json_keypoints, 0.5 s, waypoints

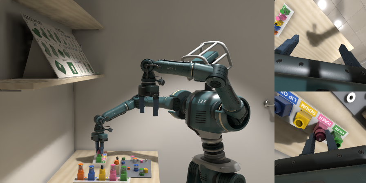R 452 -561 941, -1 -1 -100, -36 93 -1, 28. L 489 130 1289, 0 0 -100, 0 100 0, 110. Base. Camera 1217 1366 1485, -48 -88 -7, -88 48 0
{"right": {"points": [453.5, -559.3, 1061.2, 460.8, -583.2, 941.4, 443.6, -538.3, 941.1]}, "left": {"points": [488.7, 129.7, 1408.5, 488.6, 194.7, 1288.5, 488.6, 64.7, 1288.5]}, "base": [0.0, 0.0, 0.000]}

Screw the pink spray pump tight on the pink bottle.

{"right": {"points": [453.7, -559.7, 1061.4, 456.2, -582.2, 941.6, 448.3, -539.8, 941.2]}, "left": {"points": [488.4, 129.7, 1408.7, 488.4, 194.6, 1288.7, 488.3, 64.6, 1288.7]}, "base": [-0.1, 0.1, 0.000]}
